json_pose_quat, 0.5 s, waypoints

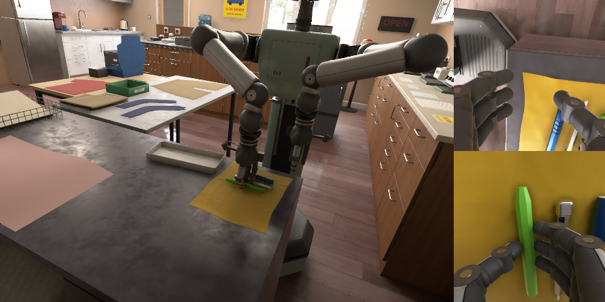R 515 -19 25, -2 -1 -100, -100 -1 2, 11, tips 0 -17 145, 23 12 146, 0 12 146, -23 12 146. L 367 126 80, -2 1 -100, 100 2 -2, 46, tips 0 38 145, 23 -26 147, 0 -26 147, -23 -26 147. Base. Camera 1266 226 527, -83 -35 -44, -42 90 8
{"right": {"position": [0.515, -0.019, 0.025], "rotation": [0.009, 0.711, -0.703, -0.004], "gripper": 0.011, "thumb": [0.000, -0.017, 0.145], "index": [0.023, 0.012, 0.146], "middle": [0.000, 0.012, 0.146], "ring": [-0.023, 0.012, 0.146]}, "left": {"position": [0.367, 0.126, 0.080], "rotation": [0.010, -0.699, -0.715, 0.001], "gripper": 0.046, "thumb": [0.000, 0.038, 0.145], "index": [0.023, -0.026, 0.147], "middle": [0.000, -0.026, 0.147], "ring": [-0.023, -0.026, 0.147]}, "base": [0.000, 0.000, 0.000]}

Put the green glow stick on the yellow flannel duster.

{"right": {"position": [0.515, -0.019, 0.020], "rotation": [0.009, 0.712, -0.703, -0.003], "gripper": 0.015, "thumb": [0.000, -0.018, 0.145], "index": [0.023, 0.014, 0.147], "middle": [0.000, 0.014, 0.147], "ring": [-0.023, 0.014, 0.147]}, "left": {"position": [0.368, 0.106, 0.072], "rotation": [0.007, -0.709, -0.706, 0.004], "gripper": 0.031, "thumb": [0.000, 0.027, 0.145], "index": [0.023, -0.023, 0.146], "middle": [0.000, -0.022, 0.147], "ring": [-0.023, -0.022, 0.147]}}
